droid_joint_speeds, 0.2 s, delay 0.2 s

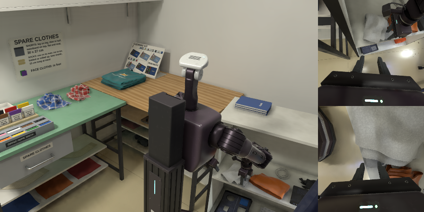R joints 52 14 -75 44 -60 -28 13, 545 -127 456, 5 0 -100, 100 7 5, 38. L joints 79 18 -126 113 -41 -57 -14, 386 11 573, 54 -16 -82, -12 -99 11, 39. Torso joints 530. Base. Camera -848 -666 1661, 65 62 -43, 70 -72 2

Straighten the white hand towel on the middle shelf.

[-0.02, -0.03, -0.02, -0.06, 0.08, 0.01, -0.04, 0.71, 0.00, 0.00, 0.00, 0.00, 0.00, 0.00, 0.00, 0.64, 0.000, 0.000, 0.000, 0.00]
